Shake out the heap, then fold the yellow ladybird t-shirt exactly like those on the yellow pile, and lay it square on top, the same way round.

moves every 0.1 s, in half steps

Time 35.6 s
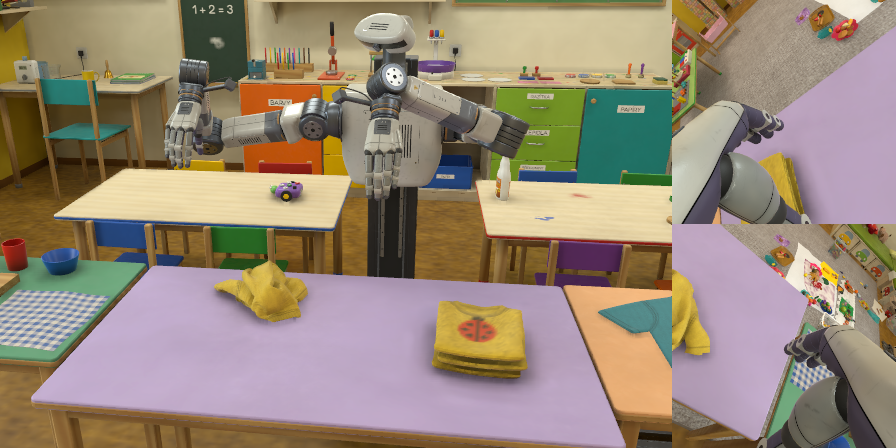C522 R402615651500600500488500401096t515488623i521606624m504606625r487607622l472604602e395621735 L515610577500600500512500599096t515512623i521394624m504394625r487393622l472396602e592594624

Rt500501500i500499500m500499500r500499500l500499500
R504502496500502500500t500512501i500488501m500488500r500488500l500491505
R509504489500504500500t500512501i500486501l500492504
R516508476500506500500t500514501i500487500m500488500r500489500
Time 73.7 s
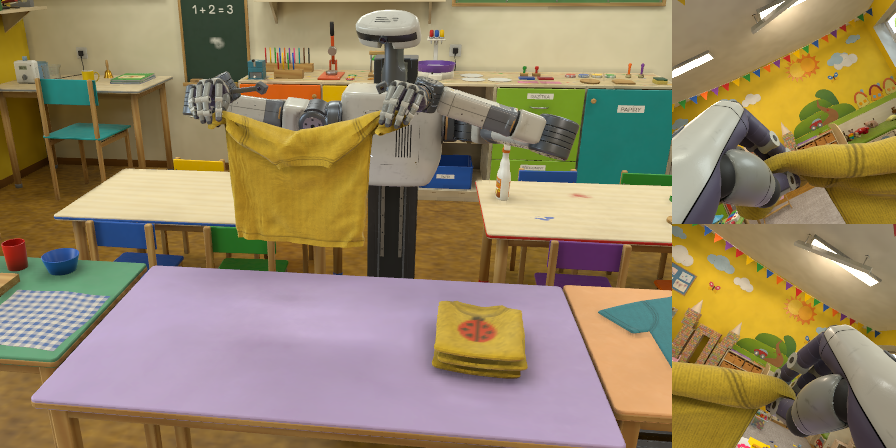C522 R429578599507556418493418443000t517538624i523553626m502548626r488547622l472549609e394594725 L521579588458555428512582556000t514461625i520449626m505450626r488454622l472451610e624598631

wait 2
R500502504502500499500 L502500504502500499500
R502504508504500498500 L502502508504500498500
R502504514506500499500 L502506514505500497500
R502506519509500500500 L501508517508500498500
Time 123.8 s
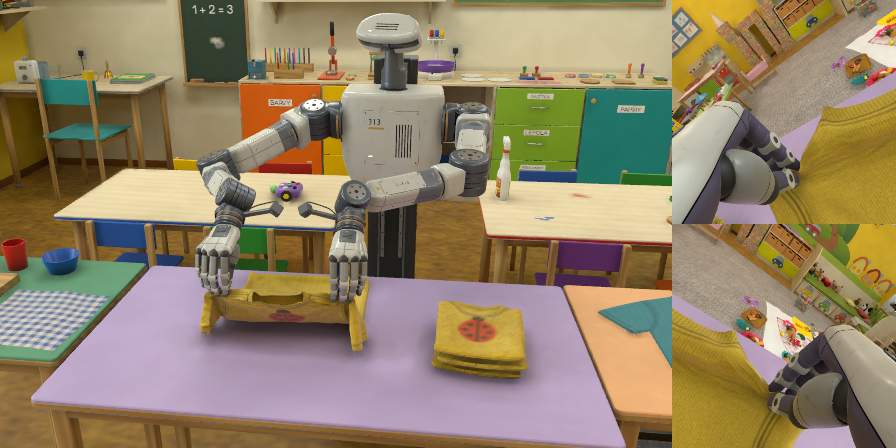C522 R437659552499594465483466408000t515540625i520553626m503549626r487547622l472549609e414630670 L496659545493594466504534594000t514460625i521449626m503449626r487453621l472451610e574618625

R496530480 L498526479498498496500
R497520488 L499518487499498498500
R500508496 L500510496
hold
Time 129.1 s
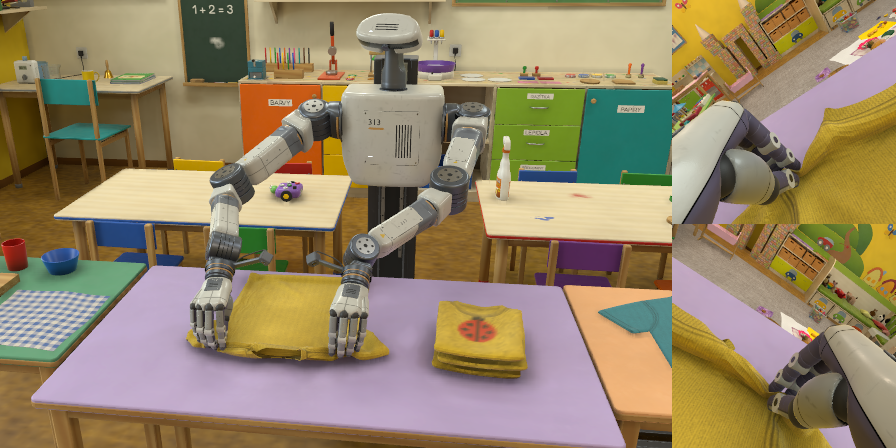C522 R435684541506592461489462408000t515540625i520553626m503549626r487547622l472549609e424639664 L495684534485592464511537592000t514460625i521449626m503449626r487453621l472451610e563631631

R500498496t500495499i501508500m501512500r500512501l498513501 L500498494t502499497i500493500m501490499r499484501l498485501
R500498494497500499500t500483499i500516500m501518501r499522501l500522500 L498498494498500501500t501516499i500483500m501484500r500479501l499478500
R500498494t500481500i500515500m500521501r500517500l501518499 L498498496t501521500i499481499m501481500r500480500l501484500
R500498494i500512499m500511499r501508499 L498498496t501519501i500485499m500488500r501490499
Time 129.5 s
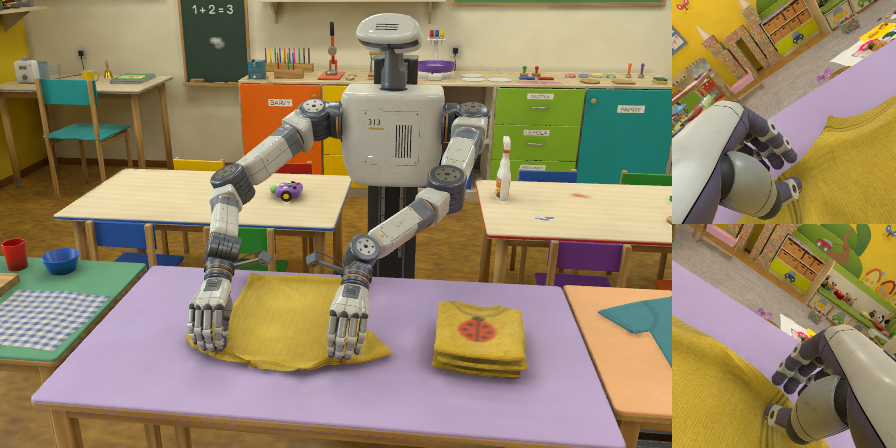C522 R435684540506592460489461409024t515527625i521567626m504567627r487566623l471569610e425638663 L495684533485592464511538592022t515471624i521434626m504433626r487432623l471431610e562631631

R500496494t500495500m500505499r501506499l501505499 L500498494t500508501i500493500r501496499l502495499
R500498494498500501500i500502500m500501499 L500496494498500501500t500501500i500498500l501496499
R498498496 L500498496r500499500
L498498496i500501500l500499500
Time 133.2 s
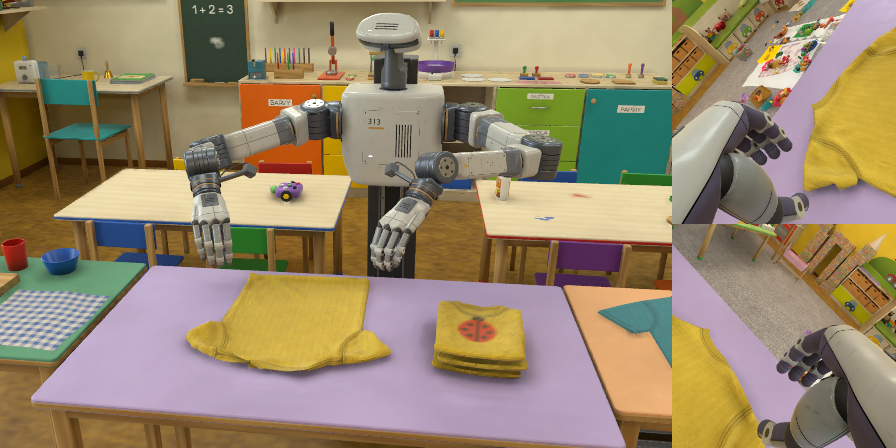C522 R438643559510597477527475407050t515515625i521579626m504580625r488580622l472582609e410619672 L522646562486599491564516575044t515483624i521424625m504423625r487423622l473421609e616609627

R562504483504486509500 L496512554502522495500e518500506
R568506482504484509500 L495514556501524493500e515498505
R570508481504482509500 L494516557501524493500e518500507
R571510483504482509500 L494518557502524495500
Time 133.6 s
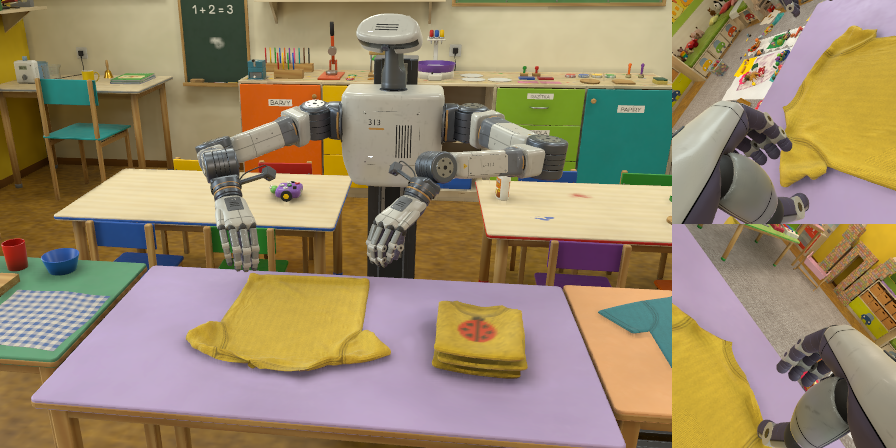C522 R451645556506598481539480410050t515515625i521579626m504580625r488580622l472582609e416619664 L522649574490599493576512564044t515483624i521424625m504423625r487423622l473421609e619610628

R570508481504482509500 L493516555502522495500
R571512483502484510500 L493520555502522495500
R571510483502484510500 L493518551502522495500
R569512484502484510500 L493520546500522496500
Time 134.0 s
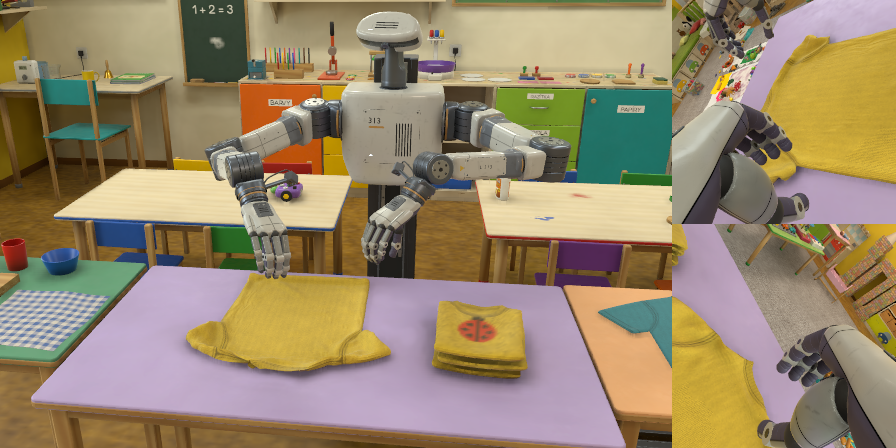C522 R465647553502599483550485415050t515515625i521579626m504580625r488580622l472582609e424618656 L520653585492600496586509551044t515483624i521423625m504423625r487423622l473421609e621611629

R569512484501482508500 L493518544501522497500
R570514486499482509500 L490520543503520497500
R570516486499482509500 L489520541503520497500
R570518486499484509500 L489522541500520496500
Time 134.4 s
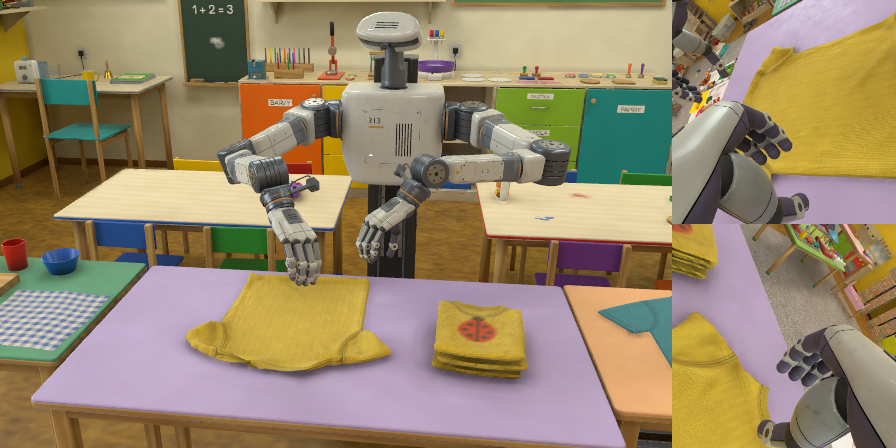C522 R479649550497599484562489422050t515515625i521579626m504580625r488580622l472582609e434618650 L518657594494600498592506538044t515483624i521423625m504423625r487423622l473421609e622613630

R568520487501484508500e547496472 L491522541501520497500e498504501
R568522487499484509500e547494474 L492524538503518497500
R566524487499484509500 L491524536501518497500
R566528487499484507500 L491524534501518497500
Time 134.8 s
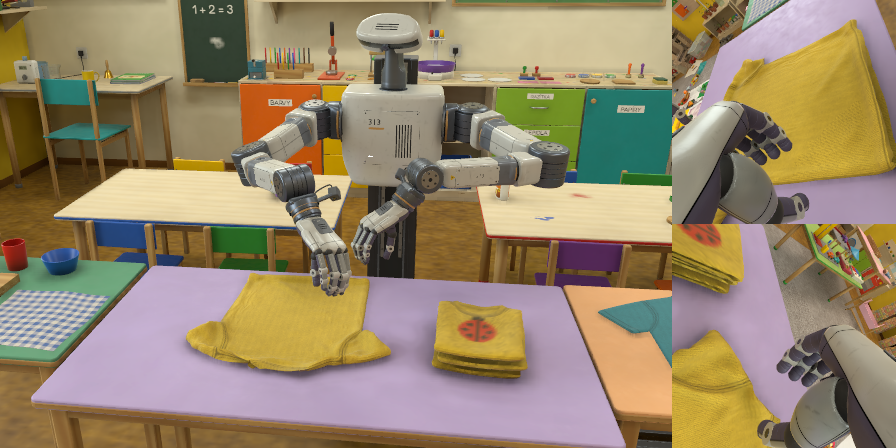C522 R493654547493598483570493429050t515515625i521579626m504580625r488580622l472582609e444617644 L517662602496600499597504525044t515483624i521423625m504423625r487423622l473421609e621615629

R566532487499484507500 L491526534501518497500
R566532487497484508500 L488526533501518497500
R566532487497484508500 L490526532501516497500
R563534491499484507500 L488526529501514497500
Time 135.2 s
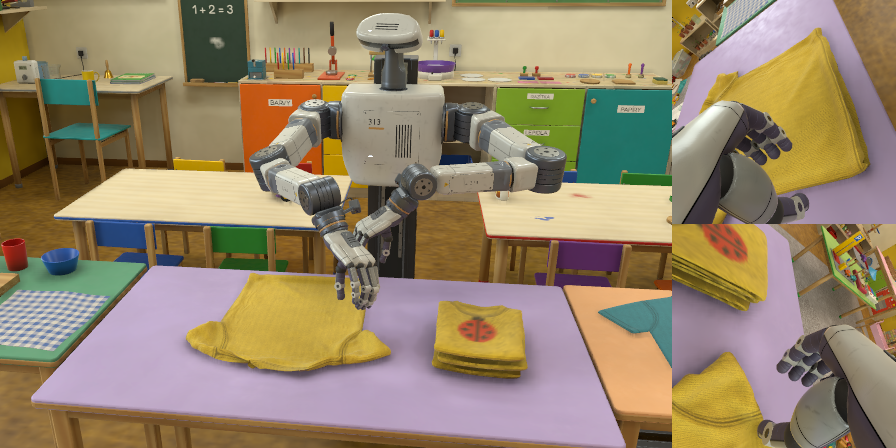C522 R506660544490598481578496438050t515515625i521579626m504580625r488580622l472582609e456619640 L515667608498600500599502513044t515483624i521423625m504423625r487423622l473421609e619618629

R562534492499484507500 L489526526501514497500
R553530491498488505500 L491524521499512498500
R543526493498490505500 L494518516499510498500
R531518496497492503500 L494514511500508500500
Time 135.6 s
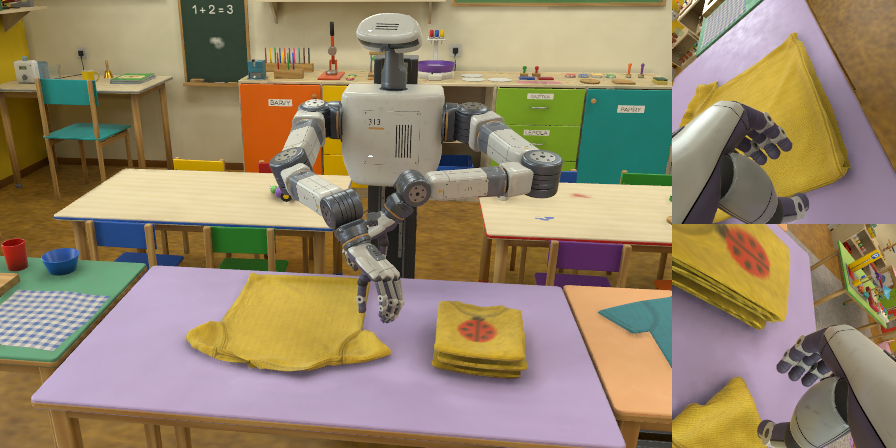C522 R517666542488597479584499445050t515515625i521579626m504580625r488580622l472582609e468621638 L513672613500600500600500504044t515483624i521423625m504423625r487423622l473421609e617620629

R521512498 L495510509
R510506498500498500500 L498506505500502500500
hold
hold
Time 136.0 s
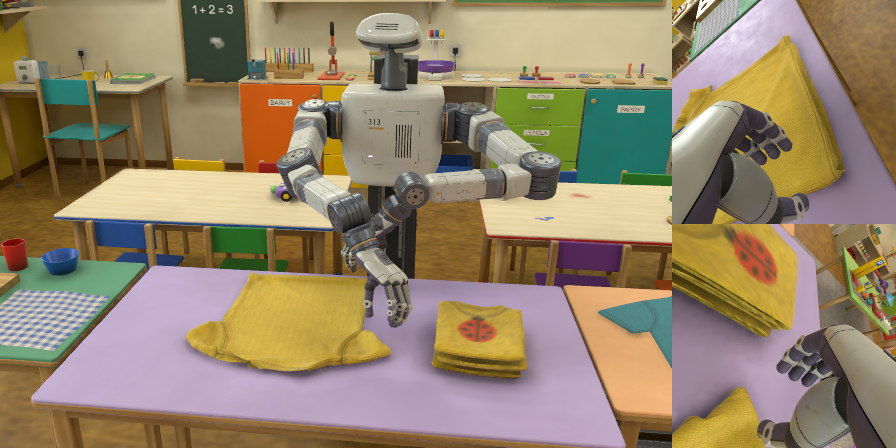C522 R520668542487597478585499448050t515515625i521579626m504580625r488580622l472582609e472621638 L512673614500600500600500502044t515483624i521423625m504423625r487423622l473421609e617621629

hold
R498508501 L499506498
R498518501 L501512497
R499528498 L502520499500502500500
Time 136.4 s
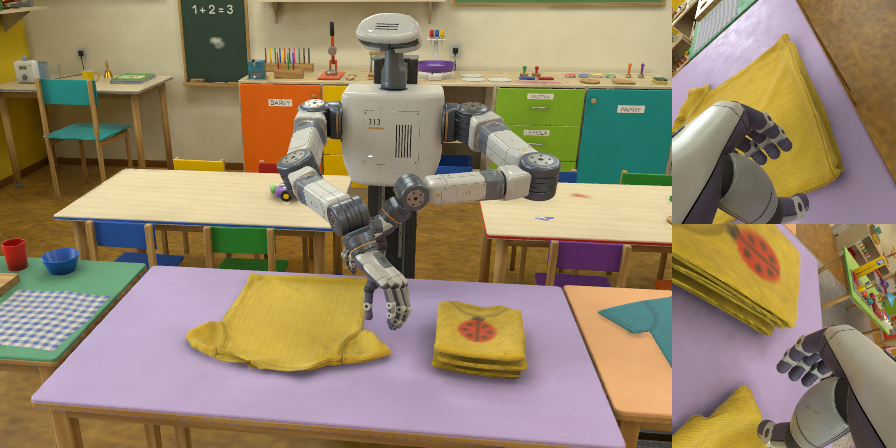C522 R520670542487597478585499448050t515515625i521579626m504580625r488580622l472582609e472622638 L512674614500600500600500502044t515483624i521423625m504423625r487423622l473421609e617622629

R499532498 L502524499
R500536500 L503528501500502500500
R500538500 L501528502500502500500
R500538500 L500528500500502500500
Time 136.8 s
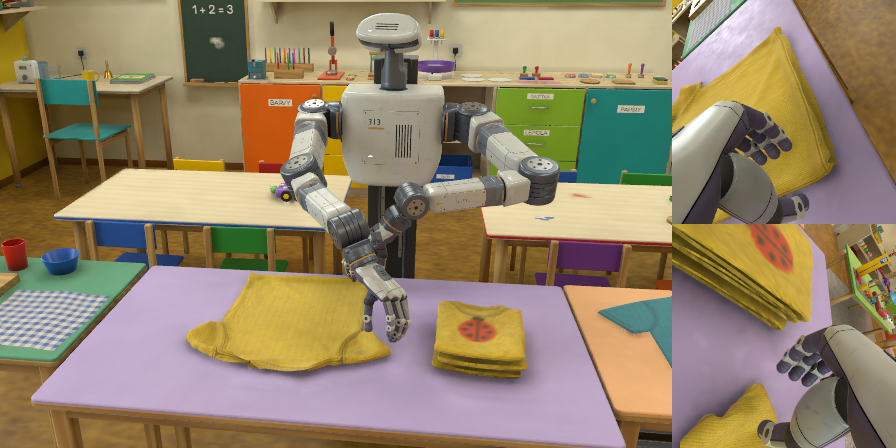C522 R520678542487597478585499448050t515515625i521579626m504580625r488580622l472582609e474625638 L513680614500600500600500500044t515483624i521423625m504423625r487423622l473421609e617625629

R500538500 L502528499500502500500e498506501
R500538500e510506502 L502530499
R500536500e511502500 L502528499500502500500
R499528498 L500522500
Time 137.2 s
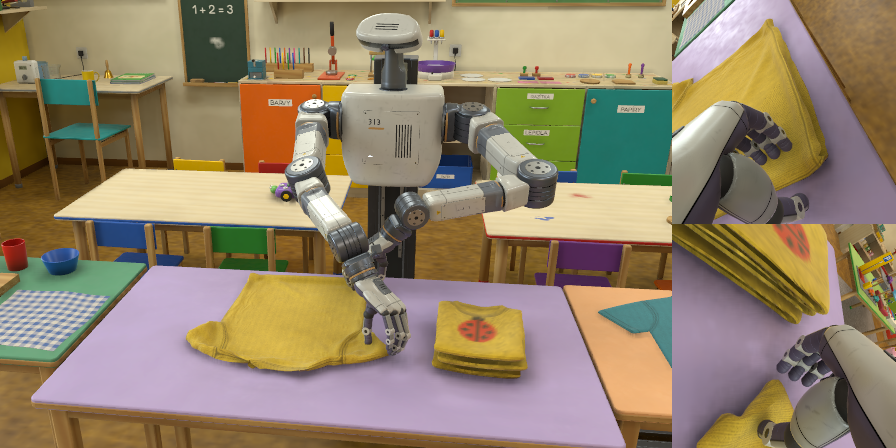C522 R519685542487597478585499448050t515515625i521579626m504580625r488580622l472582609e476627639 L513686614500600500600500499044t515483624i521423625m504423625r487423622l473421609e616627630

R500522500 L502516499
R500512500
L500504500
L500502500
hold
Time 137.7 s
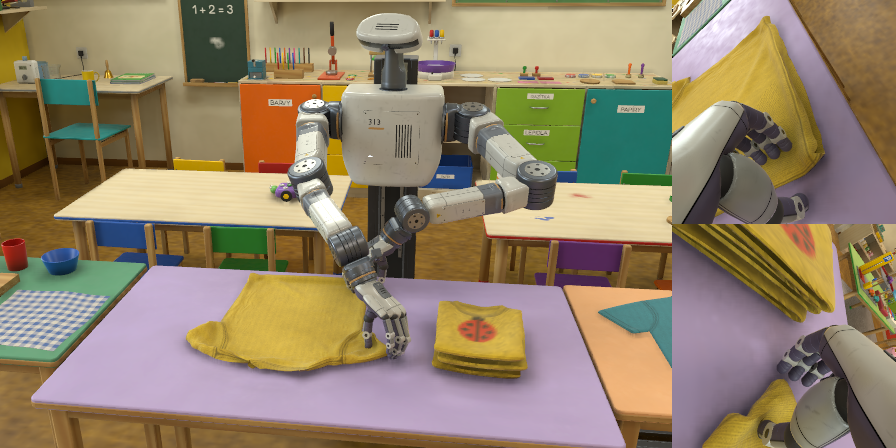C522 R520687542488597478585499447050t515514625i521579626m504580625r488580622l472582609e478628639 L513687614500600500600500499044t515483624i521423625m504423625r487423622l473421609e616628630

hold
Rt500507500i500495500m500495500r500495500l500494500 Lt500494500i500505500m500505500r500505500l500505500
hold
Ri500495500m500495500r500495500l500494500 Lt500495500i500505500m500505500r500505500l500505500
Rt500505500i500494500m500495500r500495500l500494500 Lt500496500i500505500m500505500r500505500l500505500
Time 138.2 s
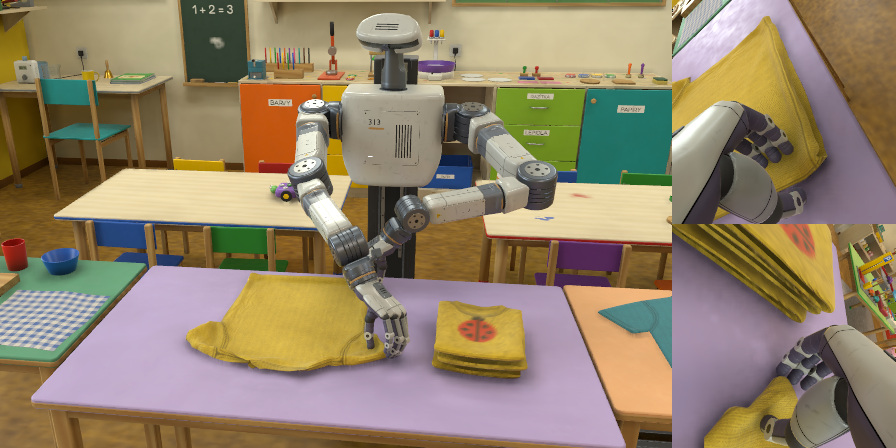C522 R520687542488597478585499448040t514520625i521576626m504574625r488575622l472575609e478628639 L513687614500600500600500499033t515477624i521428626m504429625r487428622l472426609e616628630

Ri500494500m500495500r500495500l500494500 Lt500496500i500505500m500505500r500505500l500505500
Rt501505500i500494500m500495500r500495500l501494500 Li500506500m500505500r500505500l500505500
Rt501505500i500493500m500495500r500495500l501495500 Lt500496500i500506500m500505500r500505500l500505500
Rt501505500i500493500m500495500r500495500l500495500 Lt500496500i500506500m500505500r500505500l500505500
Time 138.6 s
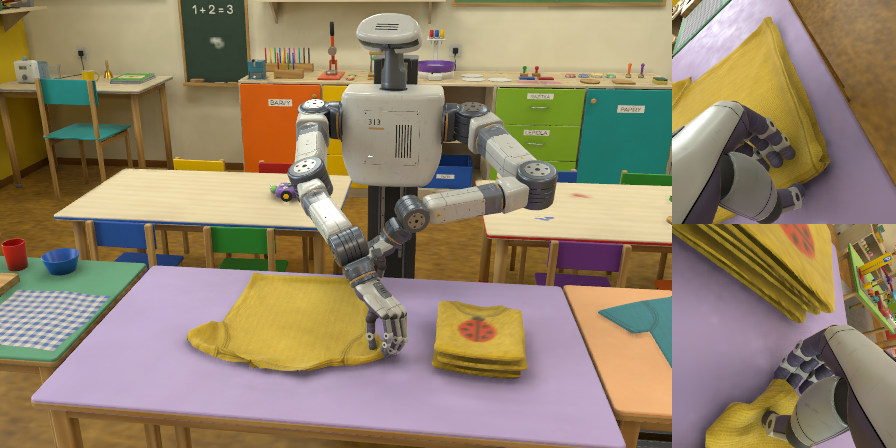C522 R520686542488597478585499448031t515524625i520571626m504568625r488569622l473569609e478628639 L513687614500600500600500499024t515473624i521434626m504434625r487434622l472432609e616628630

Rt500506500i501493500m500495500r500495500l500495500 Lt500496500i500506500m500505500r500505500l500505500
Rt500506500i501492500m500495500r500495500l500495500 Lt500496500i500507500m500505500r500505500l500505500
Rt500506500i500492499m500495500r500495500l500495500 Lt500496500i500507499m500505500r500505500l500505500
R496506502501500502500t500506500i500491499m500495500r500495500l500495500 Lt500495500i500507499m500505500r500505500l500505500
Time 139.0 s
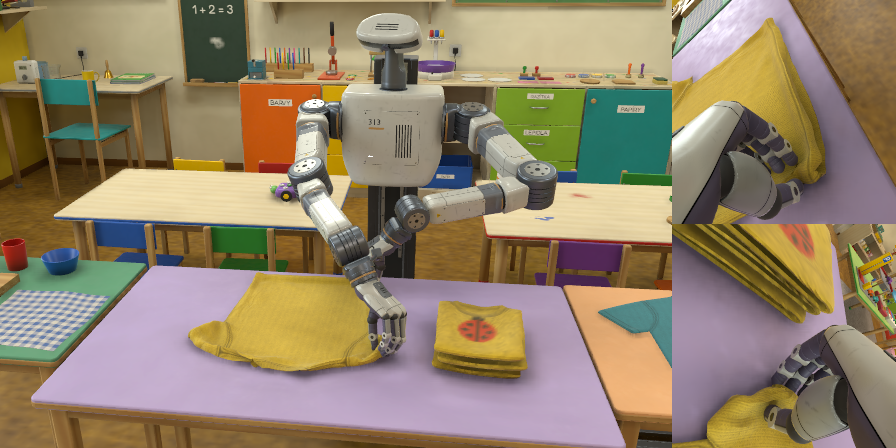C522 R520686542488597478585499448018t515530625i521563626m504562626r488562622l472562609e478627639 L513687614500600500600500499013t515469624i521441626m504441625r487441622l472439609e616628630

Rt500507499i500492499m500494500r500495500l500495500 Lt500495500i500507500m500505500r500505500l500505500
Rt500507500i500494500m500494500r500495500l500495500 Lt500495500i500505500m500505500r500505500l500505500
Rt501507500i500494500m500494500r500495500l500495500 Lt500495500i500507499m500505500r500505500l500505500
Rt501506499i500493499m500494499r500495500l500495500 Lt500495500i500507498m500505500r500506500l500505500
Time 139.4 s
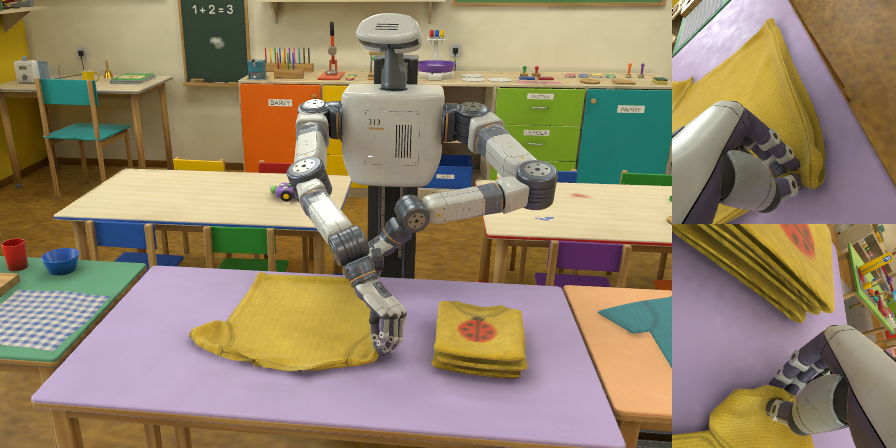C522 R520686542487597478585499447006t515535625i521557626m504556626r488556622l472556609e477628639 L513687614500600500600500499002t515464625i521447626m504447625r487447622l472445609e616628630

Rt500508499i500492498m500493499r500495500l500495500 Lt500494500m500505500r500506500l501506500
Rt500507499i500492498m500493499r500494500l500495500 Lt500492500m500506500
Rt500505499m500493499r500494500 Lt501490497m500503498
Rt501511497i499495498m501496498 Lt502478492i498511496m501506497
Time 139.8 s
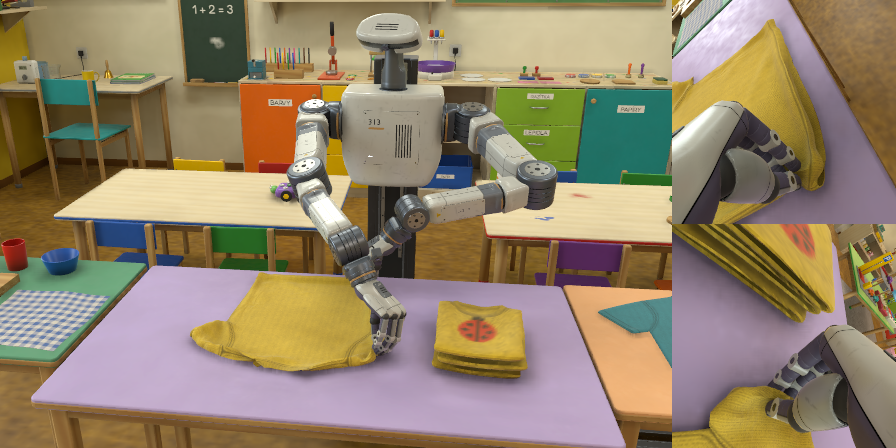C522 R520686542487597478585499448002t515535626i522553626m503552627r488548622l472549609e477628639 L513687614500600500600500499000t514462626i522449626m504450626r487453622l473451609e616628630

Rt502524492i498489496m501493496 Lt504468485i497518492m501509495
Rt504534486i498483493m501490494 Lt505466484i498520491m501510495
Rt504537483i498481492m501488494
R499506498
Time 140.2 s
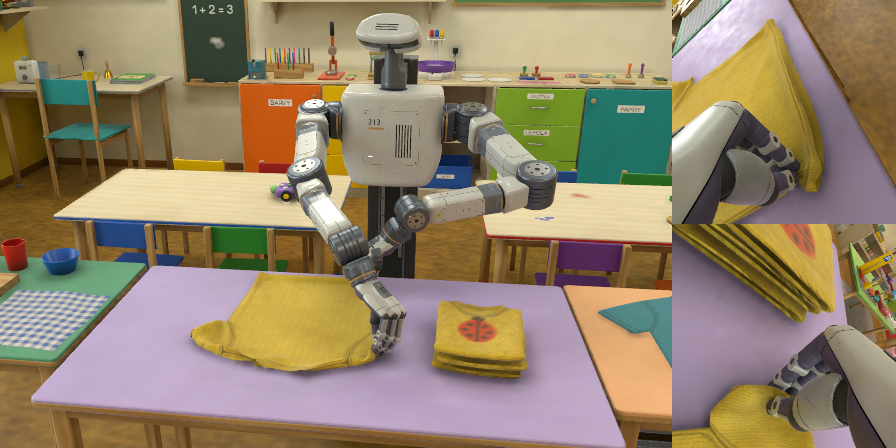C522 R519686542487597478585499447001t515537626i524552626m502552627r488547622l472549609e477628639 L513687614500600500600500499000t513460625i520449626m503450626r487453622l473451609e616628630

hold
hold
Ri493483492
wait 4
R498504501
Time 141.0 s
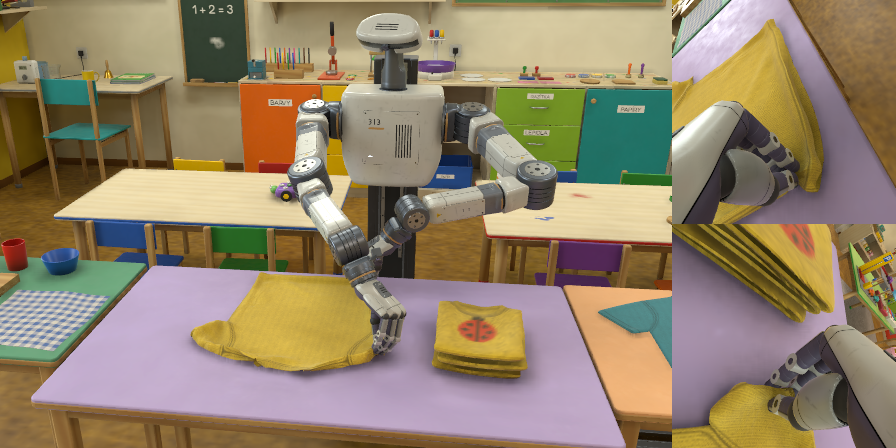C522 R519686542487597478585499448000t514539625i525552626m502552627r488547622l472549609e478627639 L513687614500600500600500499000t513460625i520449626m503450626r487453622l473451609e616628630

R497498499 L499500498
R497492499 L499496498
R496482500 L497492499
R492474501t503526489i494486494m502491495 L496490502
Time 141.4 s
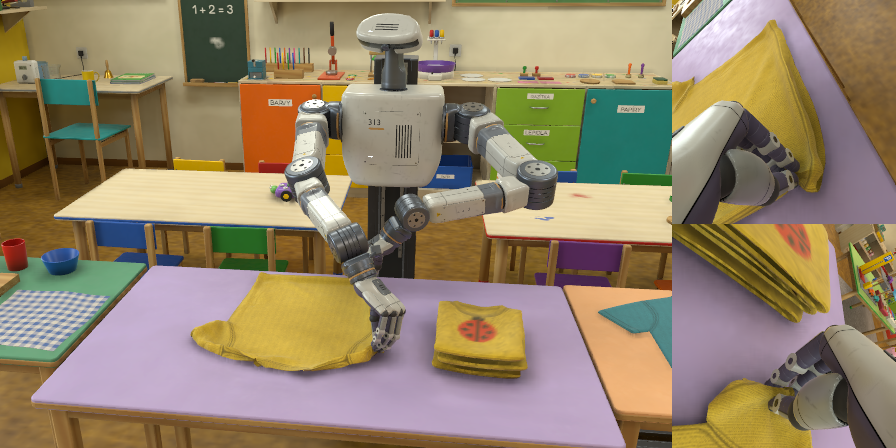C522 R519684542487597478585500447000t514540625i525552626m502552627r488547622l472549609e476627639 L513686614500600500600500499000t513460625i520449626m503450626r487453622l473451609e616627630

R490470502t502517494i495490497m502493497 L496488502
R487468501501498502500 L496486500501502502500
R483466501 L494486500
R479466502501498502500 L492486501499500503500
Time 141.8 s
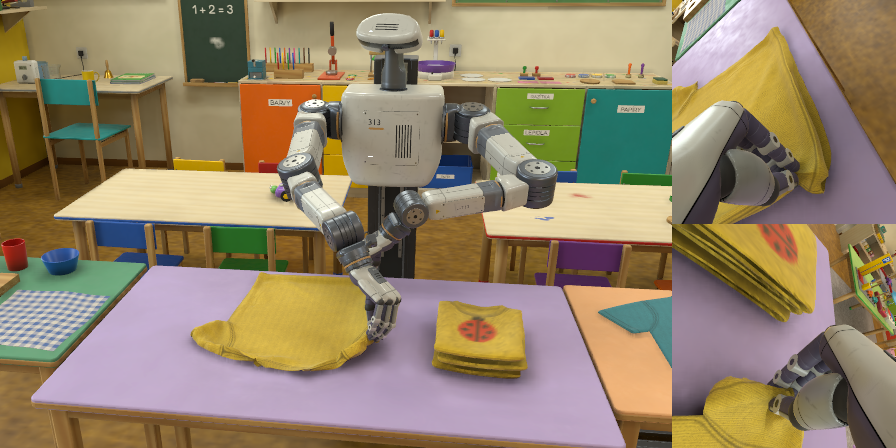C522 R516677542486597478586500448000t514540625i522554627m503552627r488547622l472549609e472624638 L512684614499600501600501498000t513460625i520449626m503450626r487453622l473451609e616627629

R474468505 L490486502
R471470503503498501500 L488488503500500504500
R467472503503498501500 L488490503
R467476503502496504500 L488490503502500504500
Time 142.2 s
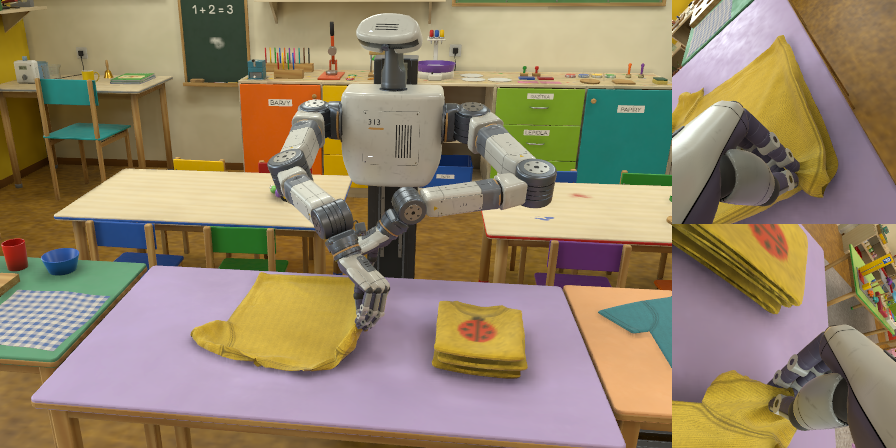C522 R510671543486597479586502449000t514540625i522554627m503552627r488547622l472549609e466622639 L510681615497600500600503498000t513460625i520449626m503450626r487453622l473451609e615626629

R465480504 L487490501500500504500
R463484505501498502500t503518494 L486492502500500504500
R461486505503498503500 L486492502500500504500
R461486505503496503500 L486492502
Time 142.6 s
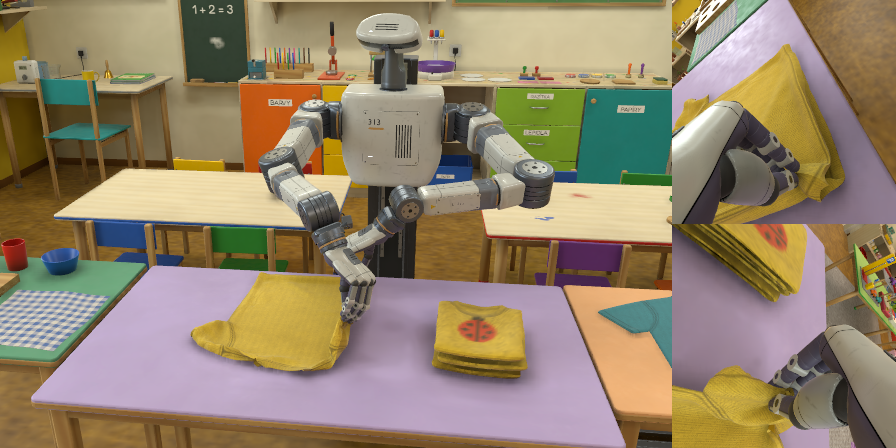C522 R502668544484597480587504451000t514540625i522554627m503552627r488547622l472549609e460620639 L506679615494600500600506498000t513460625i520449626m503450626r487453622l473451609e614626629

R460488504e476486504 L486494502500500504500
R458492504502498504500 L486496502500500504500
R458494504502498504500 L486498502500500504500
R461500505502496504500 L486500504500500504500
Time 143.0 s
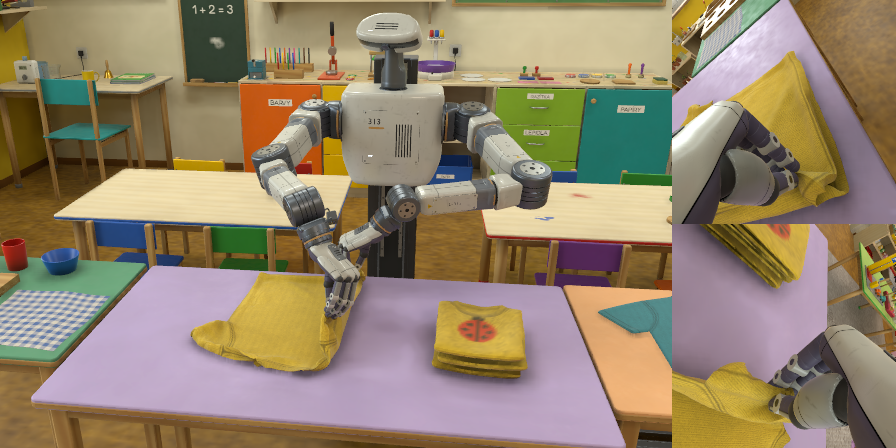C522 R494666545482596480588507453000t514540625i522554627m503552627r488547622l472549609e455618640 L503678615491600500600509498000t513460625i520449626m503450626r487453622l473451609e612627629

R458504504 L486500502500500504500
R458506504502496504500 L484500502500500504500
R458506504 L484500502502500504500
R458506504503496503500 L486500504502500504500
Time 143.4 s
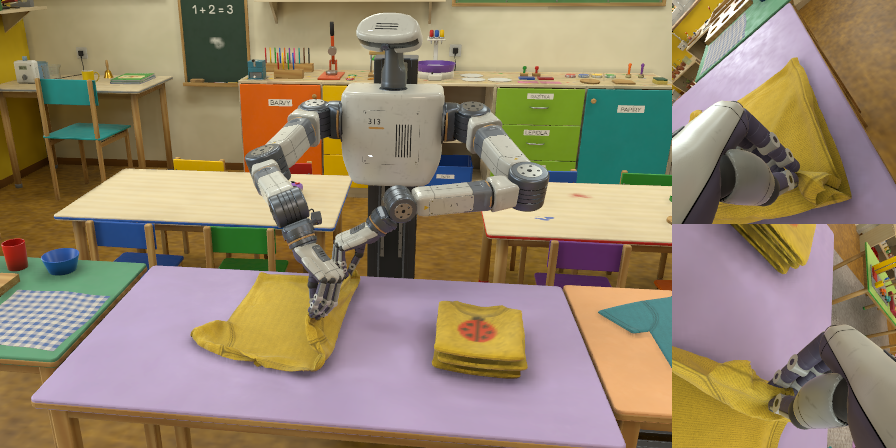C522 R485667546481596481589509455000t514540625i522554627m503552627r488547622l472549609e452619642 L500678616488599500599512498000t513460625i520449626m503450626r487453622l473451609e610628628

R461510505 L486502504500500504500
R462514503502498504500 L486504504500500504500
R461520505502498504500 L486506502500500504500
R463524505502498504500 L487506501500500504500
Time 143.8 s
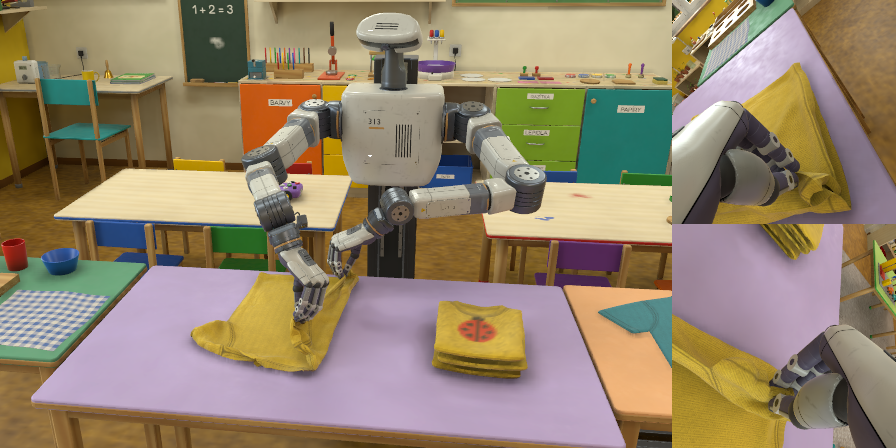C522 R477670547479596482590511457000t514540625i522554627m503552627r488547622l472549609e449620643 L497679616485599500599515498000t513460625i520449626m503450626r487453622l473451609e609630628

R467528505501498502500 L489508500
R475530502501498502500 L492510501501500502500
R479530502501498502500 L492512501501500502500
R486530502 L494512502
